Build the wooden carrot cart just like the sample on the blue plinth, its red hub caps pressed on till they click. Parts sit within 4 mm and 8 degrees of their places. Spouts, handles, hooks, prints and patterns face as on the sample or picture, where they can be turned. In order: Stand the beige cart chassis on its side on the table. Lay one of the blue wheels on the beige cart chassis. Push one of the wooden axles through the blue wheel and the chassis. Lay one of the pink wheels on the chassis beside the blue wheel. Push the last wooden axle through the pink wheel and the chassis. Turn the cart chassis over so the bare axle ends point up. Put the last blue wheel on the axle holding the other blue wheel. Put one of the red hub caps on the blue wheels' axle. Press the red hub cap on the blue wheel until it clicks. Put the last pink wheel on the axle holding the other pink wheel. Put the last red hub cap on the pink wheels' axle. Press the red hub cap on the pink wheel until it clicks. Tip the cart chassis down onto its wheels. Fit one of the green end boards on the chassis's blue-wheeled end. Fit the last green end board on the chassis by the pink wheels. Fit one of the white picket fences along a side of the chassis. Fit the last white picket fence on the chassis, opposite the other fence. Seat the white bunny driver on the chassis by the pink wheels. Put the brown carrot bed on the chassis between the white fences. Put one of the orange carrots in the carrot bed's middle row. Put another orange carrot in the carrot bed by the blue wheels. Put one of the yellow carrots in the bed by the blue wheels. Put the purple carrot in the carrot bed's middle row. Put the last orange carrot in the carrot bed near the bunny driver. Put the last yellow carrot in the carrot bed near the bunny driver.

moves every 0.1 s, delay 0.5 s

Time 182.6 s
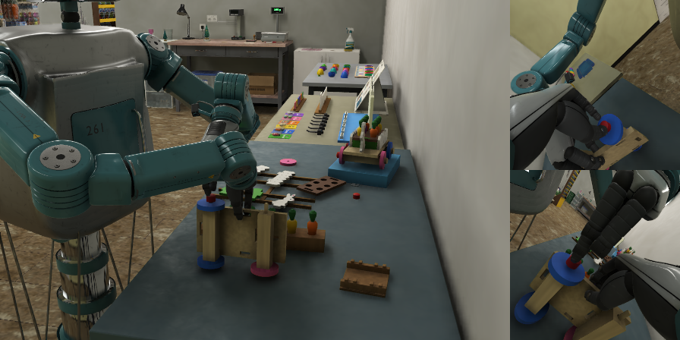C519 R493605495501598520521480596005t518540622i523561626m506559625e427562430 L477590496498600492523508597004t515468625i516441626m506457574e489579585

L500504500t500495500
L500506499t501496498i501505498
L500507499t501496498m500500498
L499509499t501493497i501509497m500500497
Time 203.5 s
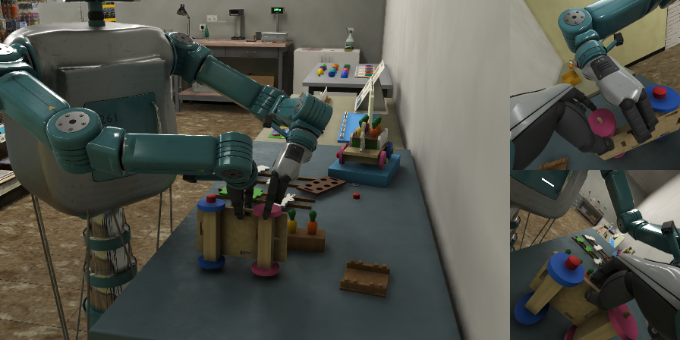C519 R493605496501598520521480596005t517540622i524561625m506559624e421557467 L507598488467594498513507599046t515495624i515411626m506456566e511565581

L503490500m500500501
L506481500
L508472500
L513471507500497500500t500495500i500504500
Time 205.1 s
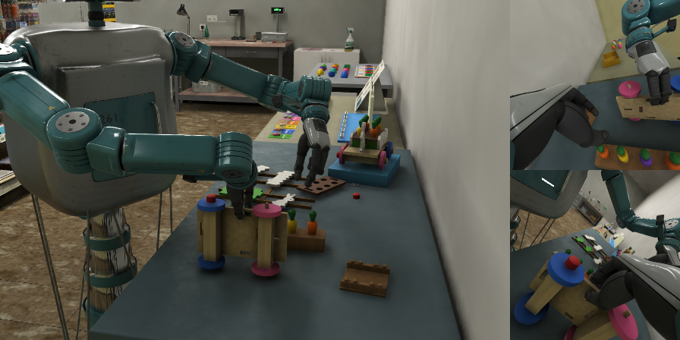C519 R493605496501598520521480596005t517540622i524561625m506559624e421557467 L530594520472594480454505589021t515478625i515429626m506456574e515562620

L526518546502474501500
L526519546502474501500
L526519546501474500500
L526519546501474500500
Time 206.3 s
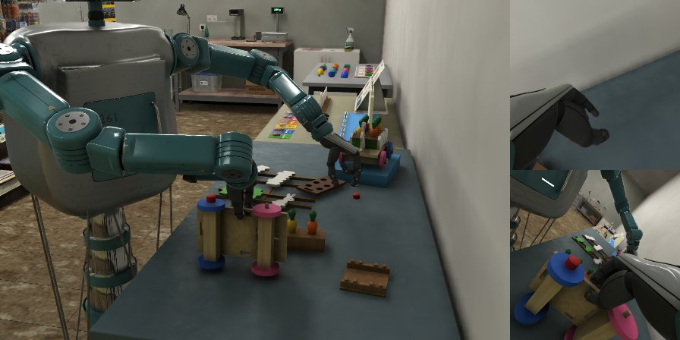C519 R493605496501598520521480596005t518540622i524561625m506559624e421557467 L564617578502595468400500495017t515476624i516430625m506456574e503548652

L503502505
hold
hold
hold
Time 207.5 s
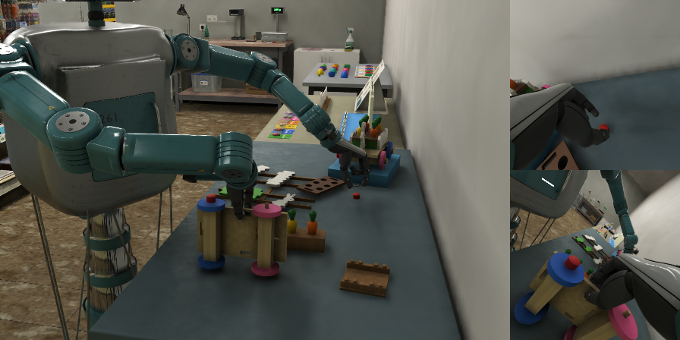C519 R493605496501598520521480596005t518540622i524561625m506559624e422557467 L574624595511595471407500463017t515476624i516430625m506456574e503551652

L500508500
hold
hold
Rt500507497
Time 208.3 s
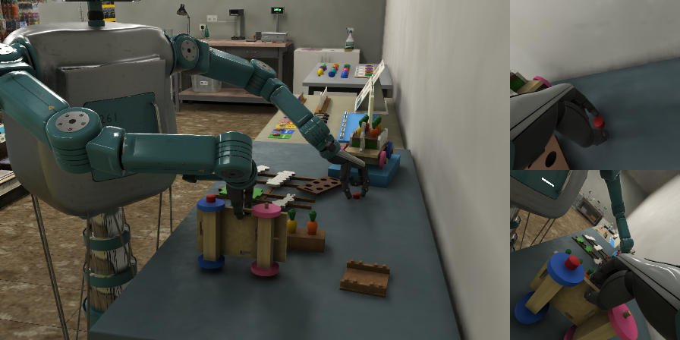C519 R493605496501598520521480596005t518540622i524561625m506559624e421557467 L574632595511595471407500463018t515476624i516430625m506456574e502556650

Lt499495500i499503501
Lt499495500i500505500
Lt500495500i501507500
Lt500495500i501507500
Lt500497499i500504499
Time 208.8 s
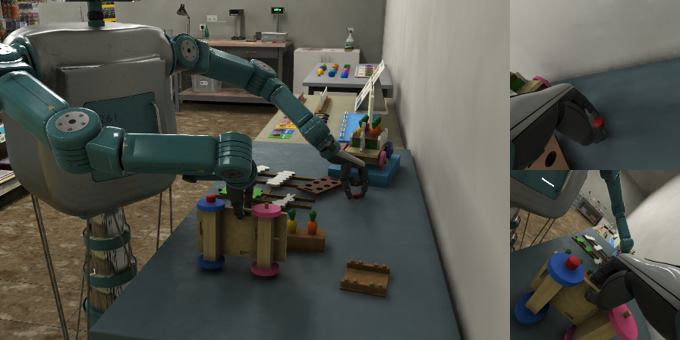C519 R493605496501598520521480596005t518540622i524561625m506559624e421557467 L574632595511595471407500463014t516473625i516433625m506456574e502556650

Lt500493497i501507497m500500498
Lt501488496i502510496m500500497
Lm500500497
Li501509497m500500497
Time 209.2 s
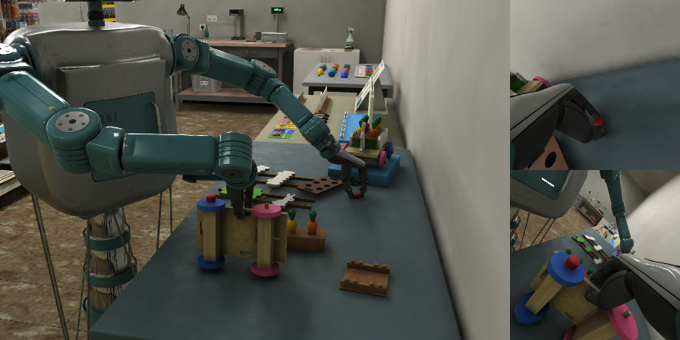C519 R493605496501598520521480596005t518540622i524561625m506559624e421557467 L574632595511595471407500463007t516469625i515437626m506456574e502556650

Lm500500497
Lm500500497
hold
Lm500500497
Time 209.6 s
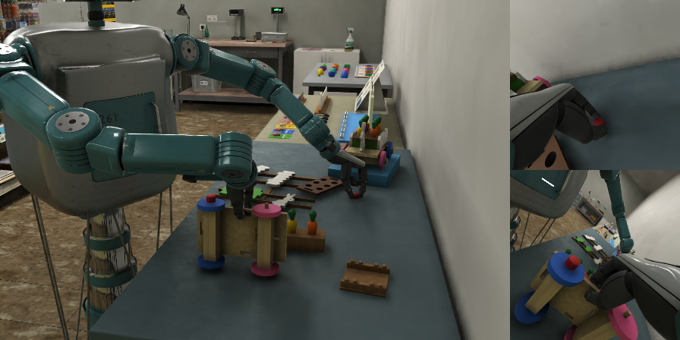C519 R493605496501598520521480596005t518540622i524561625m506559624e421557467 L574632595511595471407500463006t516469624i516439625m506456573e502556650

L500501500
L500495500m500500497
L499487499
L496475493500504500500t500492498i501506498m500500497
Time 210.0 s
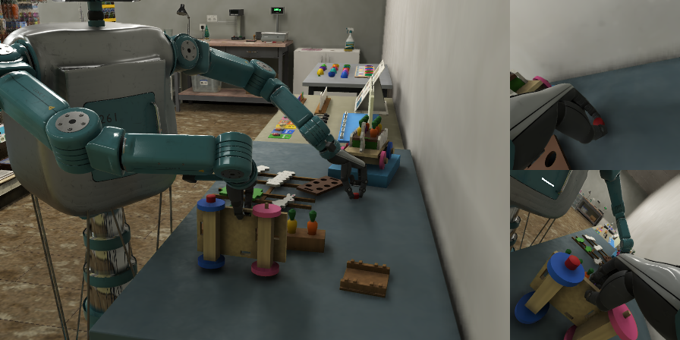C519 R493605496501598520521480596005t518540622i524561625m506559624e421557467 L574632595511595471407500463006t516468624i516439625m506456569e502556650

L491468485500509500500t500495499i501504499m500499499
L484465475500514500500m500500501
L480466468500518500500
L478467465500521500500
L477469463500522500500t500493498i500507498
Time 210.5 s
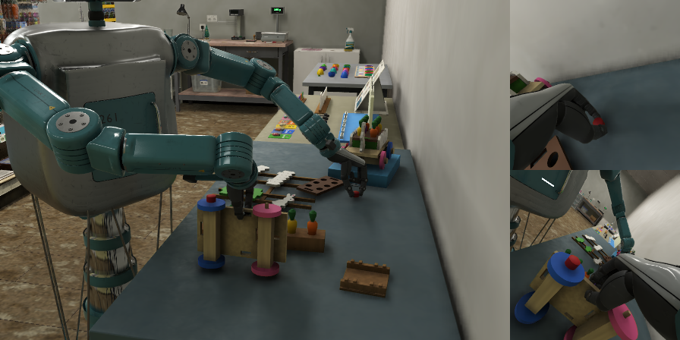C519 R493605496501598520521480596005t518540622i524561625m506559624e421557467 L573629594511595471407500463005t516468624i515439625m507456565e502553652

L475474461500523500500t500494499i500505499
L474479459499524500500t500495499m500500501
L473485457499525500500e506509490
L472489455500525500500
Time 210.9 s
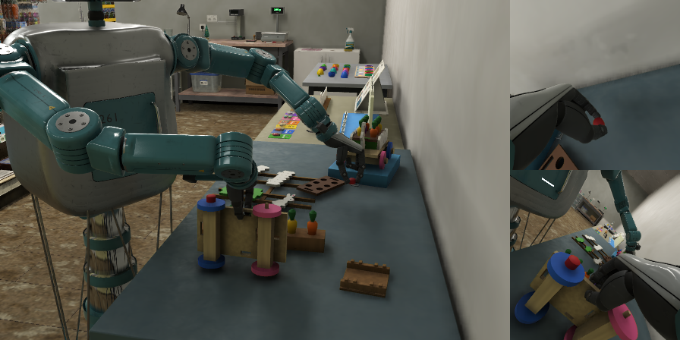C519 R493605496501598520521480596005t518540622i524561625m506559624e421557467 L567614583505595470401500484006t516468624i516438625m507456565e503545654

L472490455500525500500
L472491455500526501500m500500501
L472491455499526501500
L472491455499526500500
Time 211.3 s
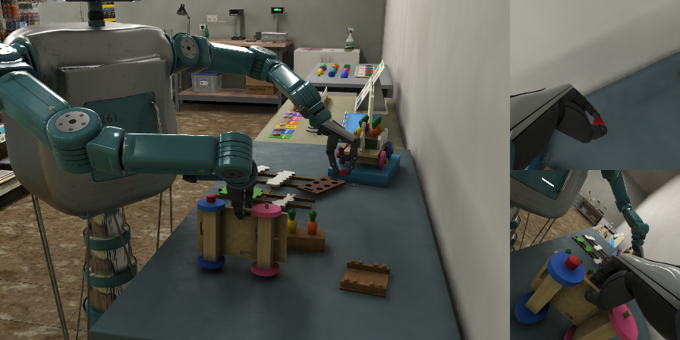C519 R493605496501598520521480596005t518540622i524561625m506559624e421557467 L557605569496595470401501514006t515468625i515438626m507456565e504546652

L472491455500526499500
L472491454500526500500
L471491454500526500500
L472490454499526500500
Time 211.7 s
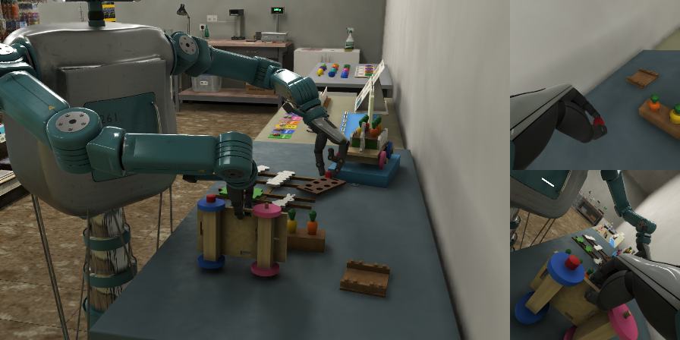C519 R493605496501598520521480596005t518540622i524561625m506559624e421557467 L544600547484595474415500553006t515468625i515438626m507456566e509555642

L472490455499525500500
L471491455500525500500
L471491454500526500500
L471491454500526500500
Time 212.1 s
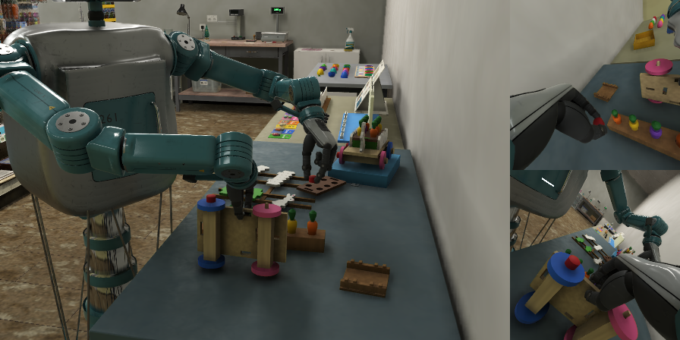C519 R493605496501598520521480596005t518540622i524561625m506559624e421557467 L532596528475595481441500581006t515468625i515438626m507456567e513563625

L471490454499526499500
L472492457499524499500t501493498i501507498m500500499
L479499468500517500500t501492498i501508498
L488506481500510500500t501491497i501509497m500499498
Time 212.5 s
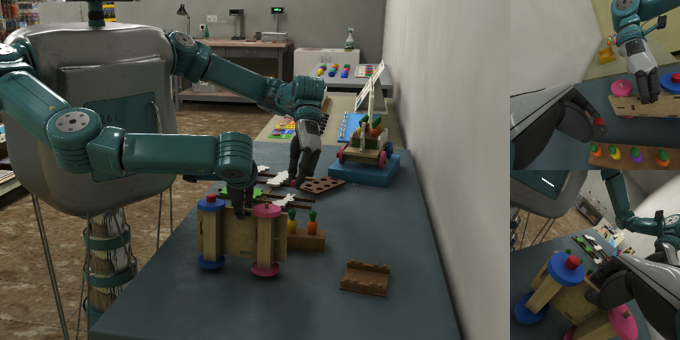C519 R493605496501598520521480596005t518540622i524561625m506559624e421557467 L519592509470595492475500597006t515468625i515438626m507456567e516564602

L496508492t501493498i501508498m500499498
L500507498t501496499i501505499
Lm500501501
Lt500495499
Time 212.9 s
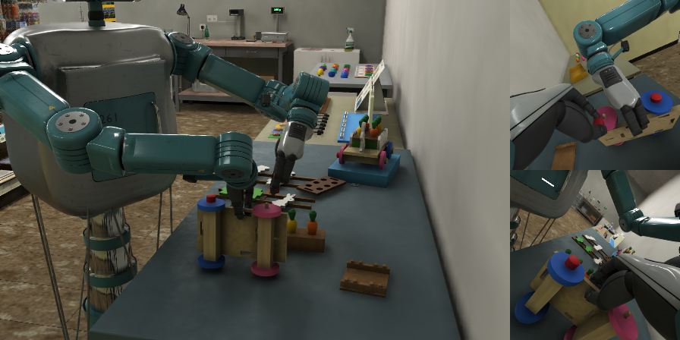C519 R493605496501598520521480596005t518540622i524561625m506559624e421557467 L509589493469595501507501600006t515468625i515438626m507456567e514562584

hold
hold
hold
hold
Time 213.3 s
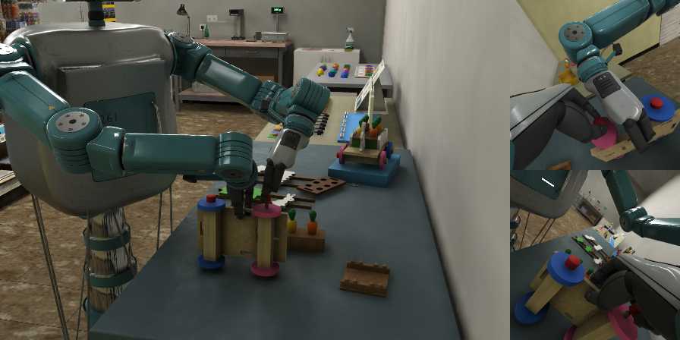C519 R493605496501598520521480596005t518540622i524561625m506559624e421557467 L506592488469595504516501599006t516468624i515438626m507455564e511562577

hold
L500502501
L501503503499500500500
L501505502
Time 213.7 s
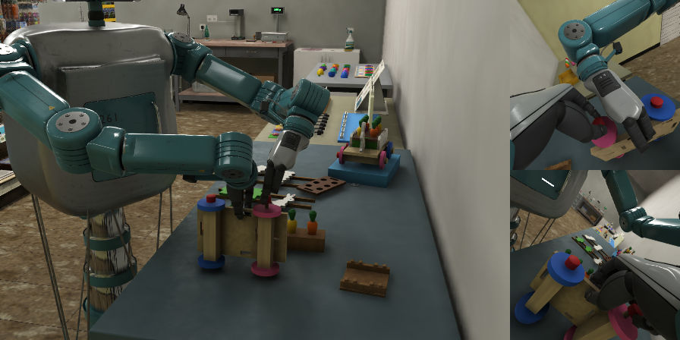C519 R493605496501598520521480596005t518540622i524561625m506559624e421557467 L506592488469595504516501599006t516468625i516438626m507456566e511562577

L500506501
L500506500
L500504500
hold
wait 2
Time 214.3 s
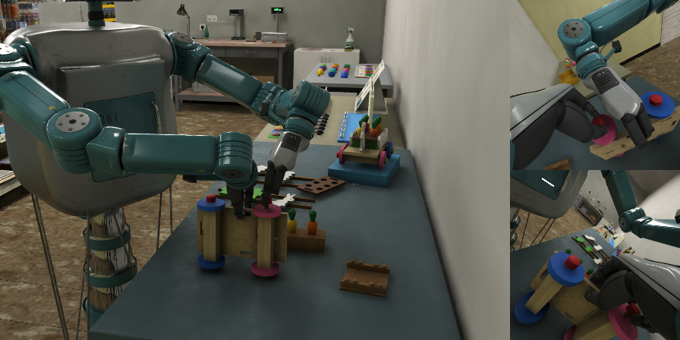C519 R493605496501598520521480596005t518540622i524561625m506559624e421557467 L506593489469595503516502599006t516468625i516438626m507456566e511563578

hold
hold
hold
hold
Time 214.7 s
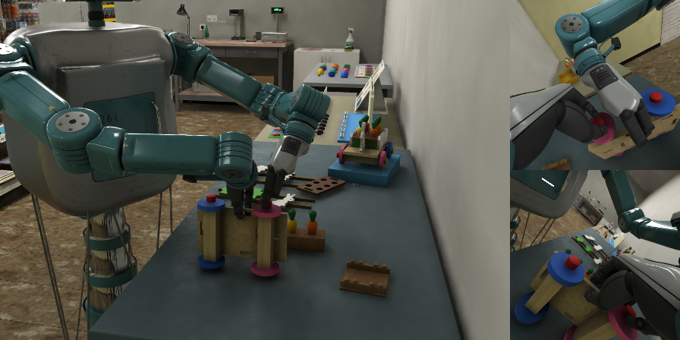C519 R493605496501598520521480596005t518540622i524561625m506559624e421557467 L506594489469595503516502599006t516468625i516438626m507456566e511564578

Lt500498499i500503499m500500501
Lt500499500i500501500m500500501
Lt500501500i500499500m500500499
Lt500501500i500498500m500500499
Lt500502500i500498500
Lt500503500i500497500
Lt500506500i500494500m500500502
hold
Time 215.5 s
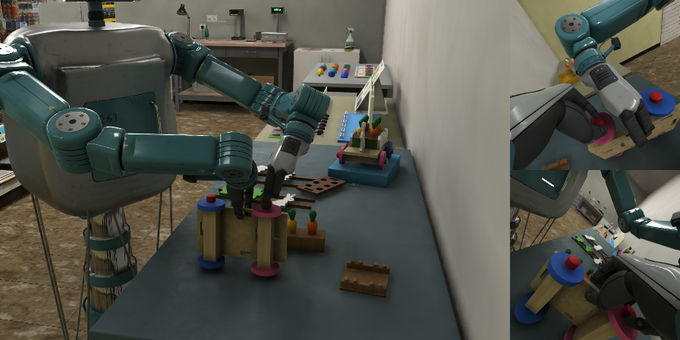C519 R493605496501598520521480596005t518540622i524561625m506559624e421557467 L506594489469595503516502599007t516469625i515438626m507456566e511564578

Lm499500507
hold
Lm500500505
Li500501500
Lm500500502
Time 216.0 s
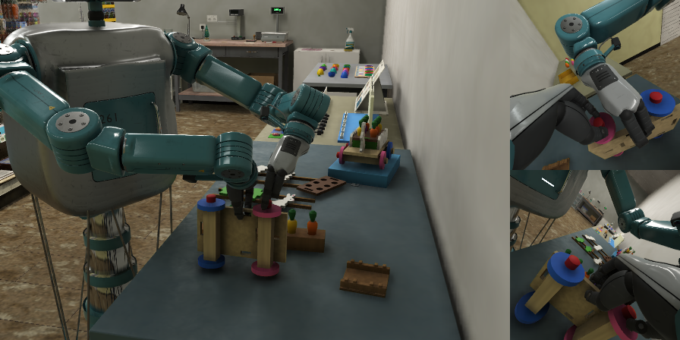C519 R493605496501598520521480596005t518540622i524561625m506559624e421557467 L506594489469595503516502599015t515474625i516432626m507456566e511564578

hold
L500497500e503495501
L500492501
L501489500499497501500
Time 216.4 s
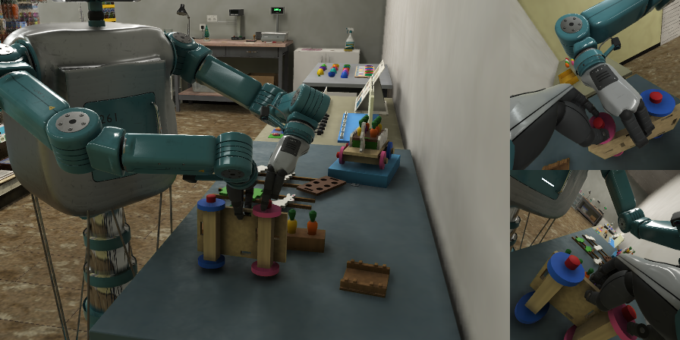C519 R493605496501598520521480596005t518540622i524561625m506559624e421557467 L506594489469595503516502599018t515476625i516430626m506457573e511564578

L500492499496491502500
L500495498496490502500
L500498500498494501500
L501500500499498500500
hold
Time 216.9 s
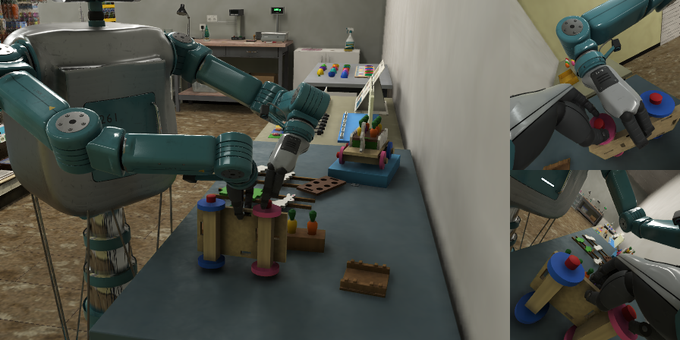C519 R493605496501598520521480596005t518540622i524561625m506559624e421557467 L506592489469595503516502599017t515476625i516431626m506457574e512562579

Lt500494500i500507500
hold
Lt500494500i500507500
Lt499495500i500508500
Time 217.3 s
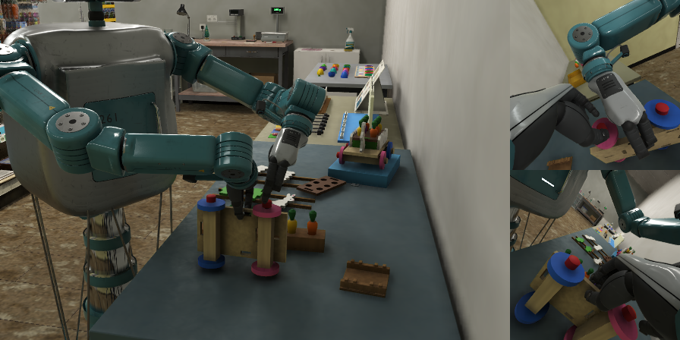C519 R493605496501598520521480596005t518540622i524561625m506559624e421557467 L506590488467594496505506600017t515476625i516431626m506457574e513563582

Lt500495500i501508500
Lt500495500i501508499
Lt500495500i501507499
Lt500495499
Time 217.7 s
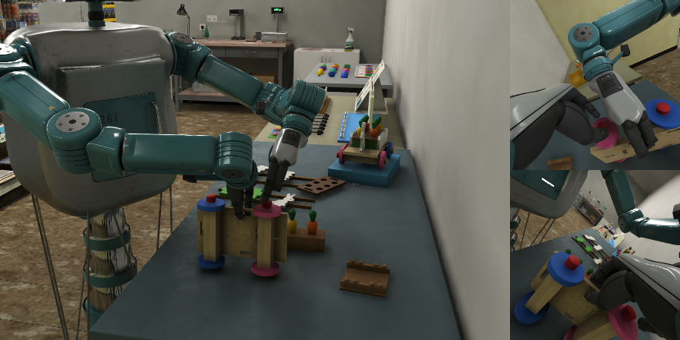C519 R493605496501598520521480596005t518540622i524561625m506559624e421557467 L506591488468594495505507600009t515471625i516436626m506457574e513564583

Lt500494500
L500502499t500495500
L500504499t500495500
L499506500t500496498i501505498m500500499
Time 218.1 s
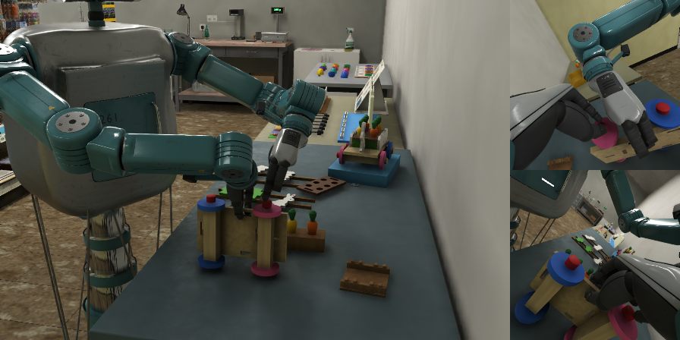C519 R493605496501598520521480596005t518540622i524561625m506559624e421557467 L506591488468594495505507600000t515465625i516446626m506457574e513564583

L499508500t500496498i501506498m500500497
L500511500t500493497i501509497
L500513500m500500497
L499515500t500493498m500500497
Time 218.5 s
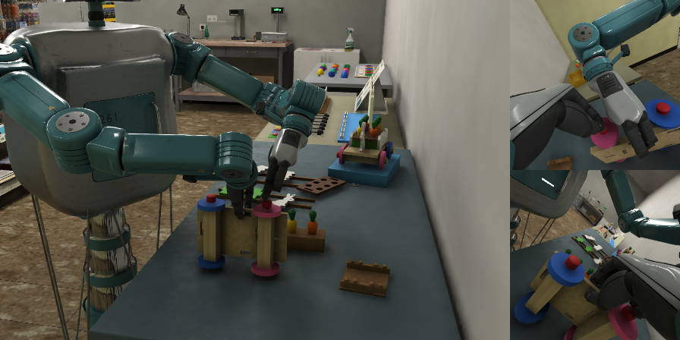C519 R493605496501598520521480596005t518540622i524561625m506559624e421557467 L506591488468594495505507600000t515461625i517448626m506457574e512564582

L499517501
L500518502
L500518502
hold
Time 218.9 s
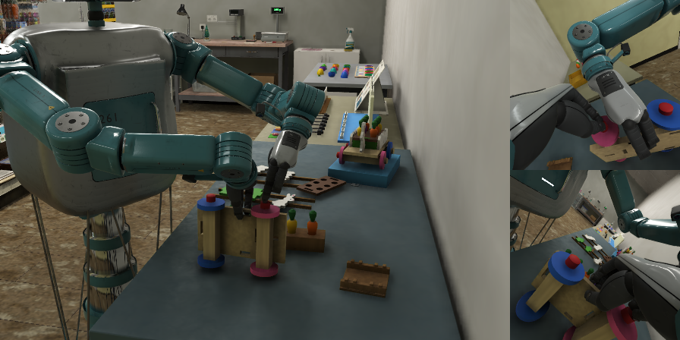C519 R493605496501598520521480596005t518540622i524561625m506558624e421557467 L506592487468594494505508600000t515461625i517449626m506457572e512564582

hold
hold
hold
hold
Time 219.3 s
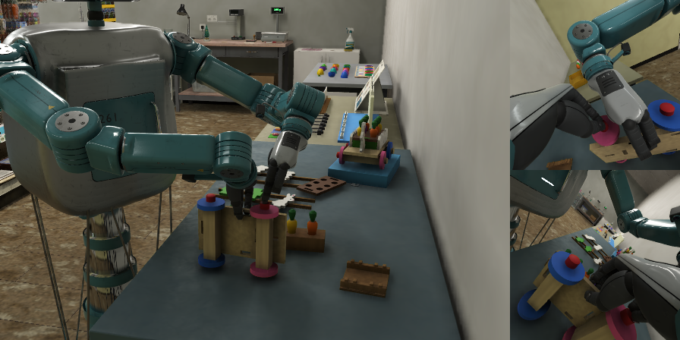C519 R493605496501598520521480596005t518540622i523561625m506557624e422557467 L506592487468594494505508600000t516460624i517448626m506457569e512565582

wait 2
Rt501516494i499492498m500495498 L500510500501500500500
Rt503526487i498487496m499490495 L500502500m500500501
Rt503527486i498486495 L500496501
Ri498485494m499489494 L500490503
L503481507500500500500t500493497
Ri497484494m500488494 L507477510501500500500t501492497i502509497
L512484515t501491497i502510497
L517494519t501490497i502511496m500500499
R500496500 L522500525t501489496i501511495
